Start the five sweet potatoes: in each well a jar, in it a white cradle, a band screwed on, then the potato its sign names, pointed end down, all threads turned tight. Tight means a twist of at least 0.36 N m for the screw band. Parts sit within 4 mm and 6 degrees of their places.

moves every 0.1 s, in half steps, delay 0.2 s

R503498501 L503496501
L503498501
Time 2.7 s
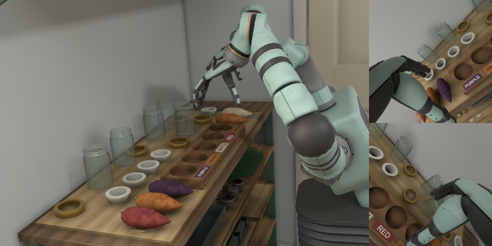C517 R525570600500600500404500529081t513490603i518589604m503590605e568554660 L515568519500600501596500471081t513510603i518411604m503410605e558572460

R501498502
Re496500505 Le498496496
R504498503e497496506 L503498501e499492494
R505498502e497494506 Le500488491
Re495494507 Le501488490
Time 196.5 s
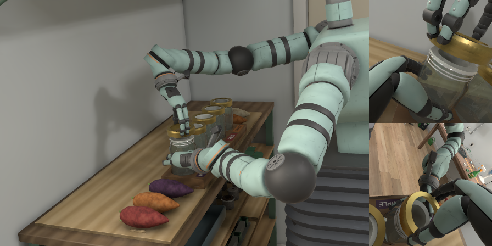C517 R489589540500600500533500406071t512497605i518581606m503581605e539557600 L489613540502540591600500498071t513501604i518417606m503419605e542583434

hold
hold
hold
hold
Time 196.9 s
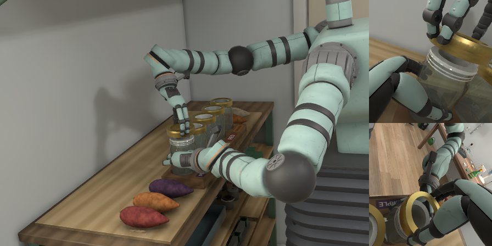C517 R489589540500600500533500406071t512497605i518581606m503581605e539557600 L489613540502540591600500498071t513501605i518417606m503419605e542583434

hold
hold
hold
hold
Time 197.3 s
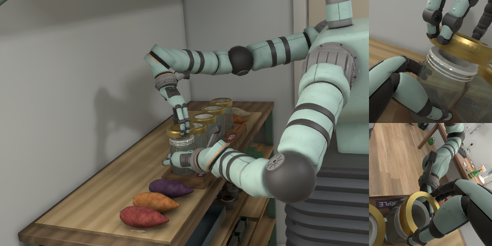C517 R489589540500600500533500406071t512497605i518581606m503581605e538557600 L489613540501540591600500498071t513501605i518417606m503419605e542583434

hold
hold
hold
hold
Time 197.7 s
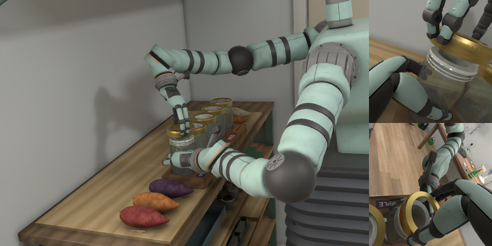C517 R489589540500600500533500406071t512497605i518581606m503581605e538557600 L489613540501540591600500498071t513501605i518417606m503419605e542583434

hold
hold
hold
hold
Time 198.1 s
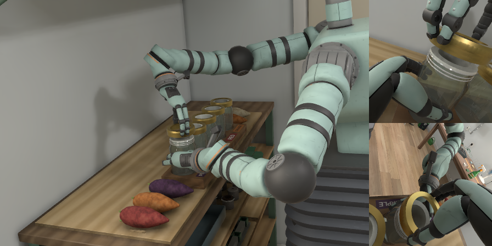C517 R489589540500600500533500406071t512497605i518581606m503581605e539557600 L489613540501540591600500498071t513501605i518417606m503419605e542583434

hold
hold
hold
hold
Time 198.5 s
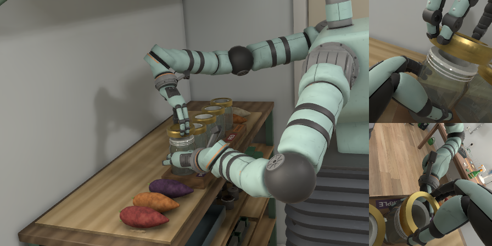C517 R489589540500600500533500406071t512497605i518581606m503581605e539557600 L489613540501540591600500498071t513501605i518417606m503419605e542583434

hold
Li500508502
hold
hold
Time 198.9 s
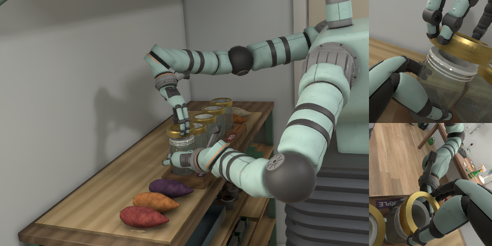C517 R489589540500600500533500406071t512497605i518581606m503581605e539557600 L489613540501540591600500498071t513501605i518417606m503419605e542583434

R505504504
R504512507t501515502
R503516505e499502503
R504516503e499498503
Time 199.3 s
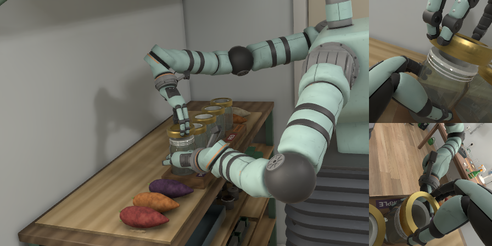C517 R489591541500600500533500406072t512497605i518581606m503581605e539558601 L489612540501540591600500498071t513501605i518416606m503419605e542583434

R504514503e500498500
R504508503500506500500e502500508
R504502503500542500500e501510552
R502500504500580500500
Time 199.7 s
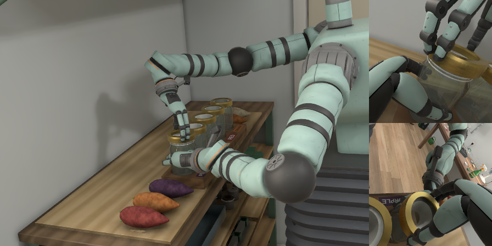C517 R489595541500600500532500405072t512496605i518580606m503581605e539558603 L489612540501540591600500498071t513501605i518416606m503419605e542583434

R503498505500596500500
R505498504498600501500
R504500503498602501500 L504498503
R504500503500600500500
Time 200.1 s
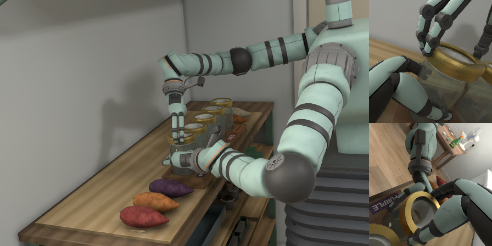C517 R489595541500600501475501403072t512497605i518581606m503581605e540559620 L489612540502540591600500498071t513501605i518416606m503419605e542583434

R504498503500600500500e495464496
R504498503500600500500
R504498503501600502500
R504498503501602502500t503514502i498486501
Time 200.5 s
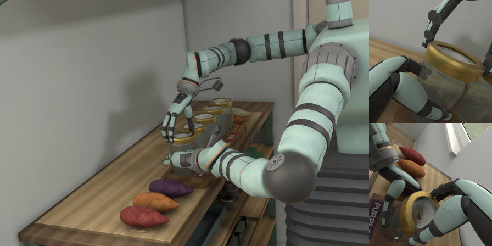C517 R489595541501600500415501447072t511497605i518581606m503581605e539551621 L489612540501540591600500498071t513501604i518416606m503419605e542583434

R504498503501602502500
R503498501503594501500t502511501i499490501m500498500
R503496501503556501500t500504501i500497501m500499501
R504494503501516502500t499500500i501501500m500501500
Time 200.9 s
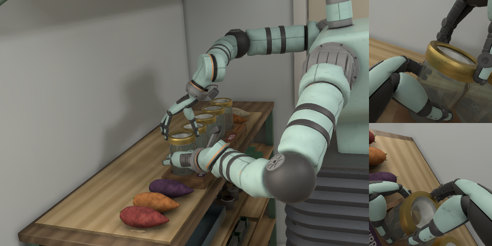C517 R489595541500600499402500519072t513497605i518581606m503581605e537542606 L489613540501540591600500498071t513501604i518416606m503419605e542583434

R504486503500488500500t499499500i500502500m500502500
R504480503500468500500t500499500i500502500m500502500
R504486500500436500500t500498500i500502500m500503500
R503494501500410500500t500496499i500504499m500506500
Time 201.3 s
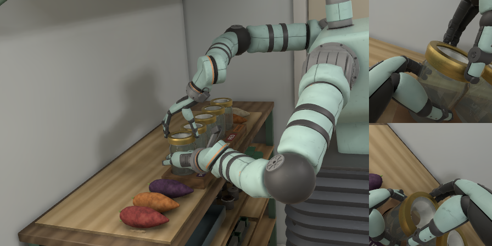C517 R489594541500600500404500527075t512495605i518583606m503582606e538542607 L489613540501540591600500498071t513501604i518416606m503419605e541583434

R502496504498398501500t501496499i500504499
R502496504498394501500
R503496501498394501500
R503498501499394498500t500499500i499501500
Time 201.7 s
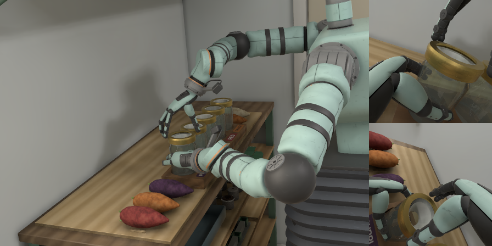C517 R489593541500600501408501461081t512492604i519588605m503588606e539551621 L489613540501540591600500498071t513501604i518416606m503419605e542583434

R501498502499394498500t500499500m501501500
R501496502497396499500
R503496501498396501500
R503498501498400501500t500502501i500497501m500498500
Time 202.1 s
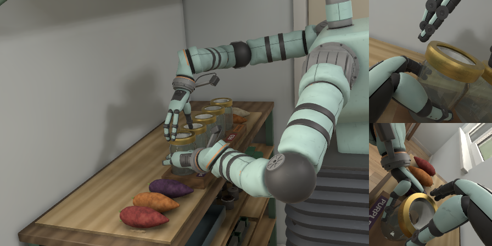C517 R489593541501600501464501407081t513490604i518588605m503589606e540558619 L489613540501540591600500498071t513501604i518416606m503419605e542583434

R504508500498424501500t500508501i500492501m500492500
R504516500498452501500t500508501i500491501m500489500
R504510503501478502500t500503501i500499500m500502500
R503502505501494502500t500506502i501500500m500503500 Li499508502m500509501
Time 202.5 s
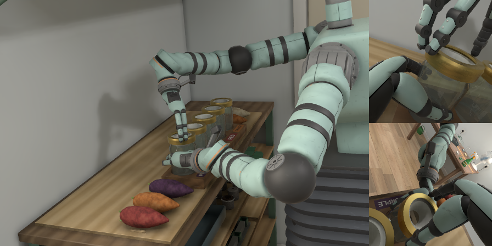C517 R489594541501600500527499404078t513494604i517582606m504584606e538558604 L489613540501540591600500498071t513501605i518416606m503419605e542583434

R503502505t500514503i500496501m500501500
Rt499518502i500492501m500496500
Rt499516502i500491501
Rt499516502i500488502m500496500
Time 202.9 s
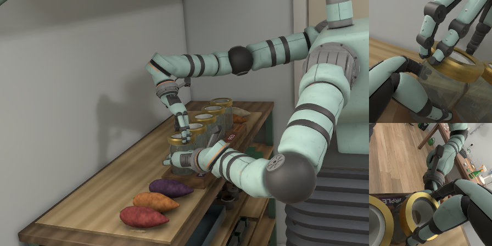C517 R489595541500600499533499406075t513496605i517583606m504584606e538558603 L489613540501540591600500499071t513501605i517416606m503419605e542583434

R503500501503530501500
R502502504503572501500t499517502
R503502505503596501500t501518502i499490501m500499500
R503502505500602500500
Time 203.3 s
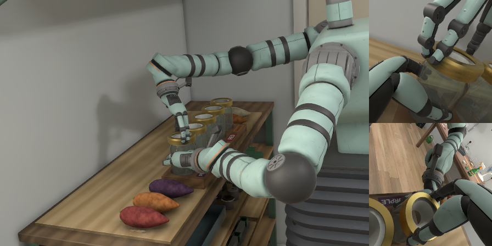C517 R489595541500600500517500401073t512496605i518581607m504581606e539560611 L489613540501540591600500499071t513501605i517416606m503419606e542583434

R502502504500602500500
R504502503501600502500
R504502503501600502500
R504502503500602500500
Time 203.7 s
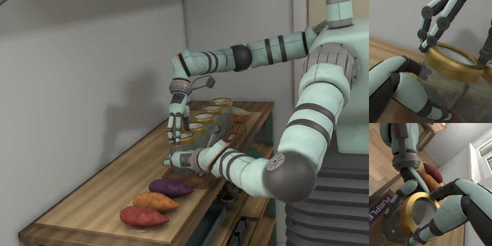C517 R489595541501600501445501416073t512497605i519582606m504582606e540555623 L489613540501540591600500498071t513501605i517415606m503419606e542583434

R505502504500602500500e490466460
R505502504501602502500t503516502m500497500
R504502503501600502500
R504502503500600500500t502515502i498494501m500498500
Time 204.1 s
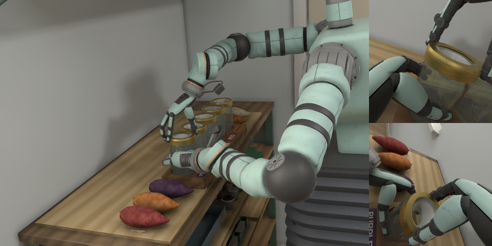C517 R489595541501600500403501476073t512497605i519582606m504582606e538547615 L489613540501540591600500498071t513501605i517415606m503419606e541583434

R504500503500570500500t500507501i499496501m500499500
R504498503t499500500i500501500m500501500
R504492503500496500500t499499500m500502500
R505482504500476500500t500499500i500501500m500502500
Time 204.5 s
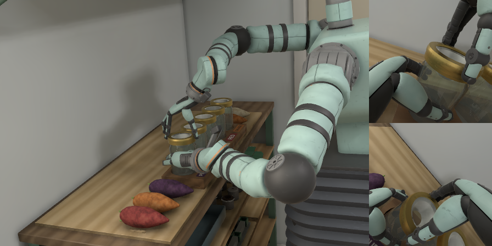C517 R489595541500600500406500534074t513496605i518582606m504582606e538541603 L489613540501540591600500498071t513501605i517415606m503419606e541583434

R504484503500446500500t500499500i500501500m500503500
R503492501500416500500t500497499i500502499m500505500
R504496503498400501500t500496499i500503499m500505500
R504496503497394499500i500504499
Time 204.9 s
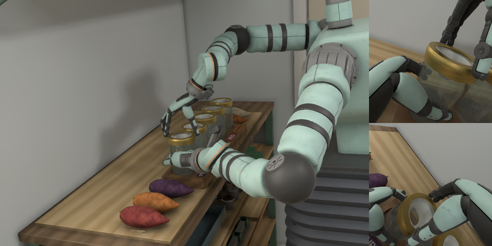C517 R489593541501600501400501505077t513495605i518584606m504585606e538545613 L489613540501540591600500498071t513501605i517415606m503419606e541583434

R504498503497394499500t500497499
R503498501498396501500i500502499
R501496502498396501500
R501496502498394501500
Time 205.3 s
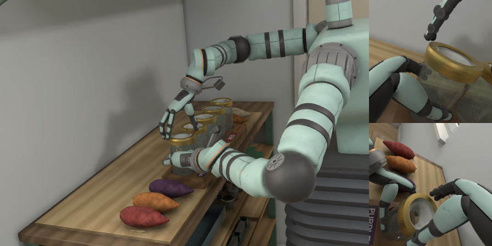C517 R489593541501600501426501432081t513491604i518588605m504589606e540555623 L489613540501541591600500498071t513501605i517415606m503419606e542583434

R503496501498394501500
R503498501498396501500t500504501i500501500
R504504500498416501500t500509501i500496500m500494500
R504514500500444500500i500493500m500489500
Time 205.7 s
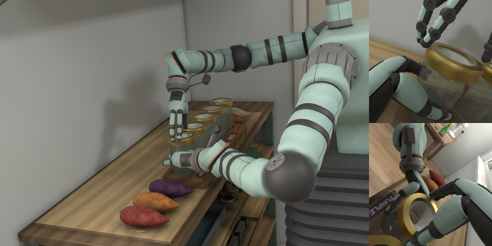C517 R489593541500600500496500400081t512490603i518585606m504589606e539559612 L489613540501541591600500498071t513501604i517415606m503419606e542583434

R503512501501470502500t500506500i500497499
R504504503t500500501i500502500m500496500
Rt500507501i500497501m500501500
Rt500516501i499492501m500498500
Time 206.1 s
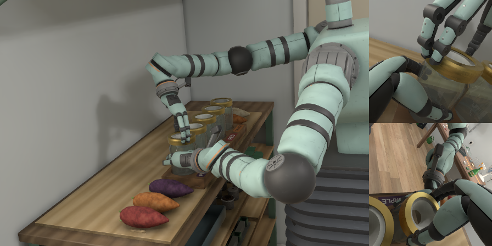C517 R489595541500600499533500406074t513496604i518582605m504581605e538558603 L489613540501540591600500498071t513501605i517415606m503419606e541583434

Rt500522500i499487501m500495500
Rm500493500
R503498501500520500500i500487501
R503498501502560499500m500493500
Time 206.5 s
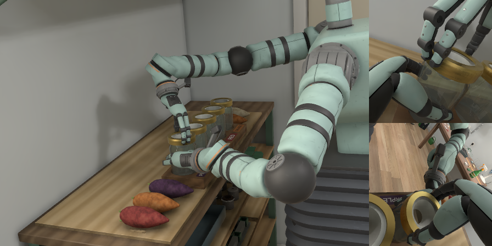C517 R489596541500600500533500406072t513498605i518582605m503582605e538558603 L489613540501540591600500498071t513501605i517415606m503419606e542583434

R504498503500588500500
R504498503498598501500
R504498503500598500500 Lt499478500i501508502
R504498500500598500500
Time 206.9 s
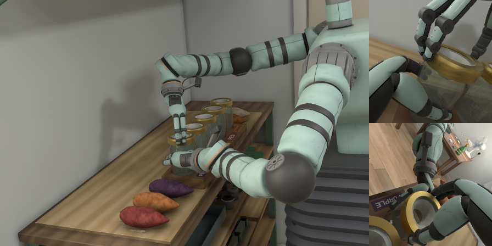C517 R489596541500600501485500401071t512498604i519582605m503582605e540560619 L489613540501541591600500498071t513501605i517415606m503419606e542583434

R503498501500600500500
R503498501500600500500
R503498501500600500500t503519501i498488502
R503498501500602500500
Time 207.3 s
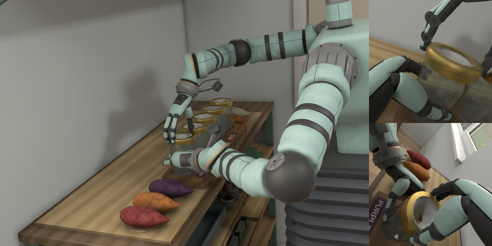C517 R489596541500600500422500438071t511498604i519582605m503582605e539551622 L489613540502540591600500498071t513501605i518415606m503419606e541583434

R501498502500602500500
R501498502500600500500
R504496503500580500500t501511501i499493501m500496500
R504494503502540499500t500501500i500499500m501500500
